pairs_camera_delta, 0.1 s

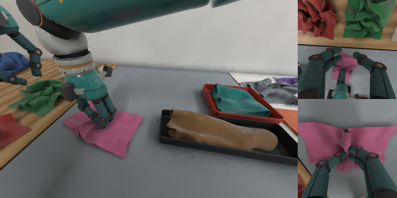R -135 59 296, 0 79 61, 94 21 -27, 1, tips 0 -9 146, 12 10 147, -12 8 147. L -306 -61 265, 0 79 61, 17 -60 78, 27, tips 0 23 146, 12 -22 146, -12 -21 146. Base. Head 12 38. Camera 248, 0 -79 -62

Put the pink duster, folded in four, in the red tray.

R: position x=+0 y=-5 z=-4 rotation rx=+0.0 ry=+0.1 rz=+0.0 grip=-1 thumb thumb_x=+0 thumb_y=+16 thumb_z=-8 index index_x=+0 index_y=-13 index_z=-6 middle middle_x=+0 middle_y=-12 middle_z=-5 | L: position x=+0 y=+0 z=+0 grip=+1 thumb thumb_x=+0 thumb_y=+1 thumb_z=+0 index index_x=+0 index_y=+0 index_z=+0 middle middle_x=+0 middle_y=+0 middle_z=+0
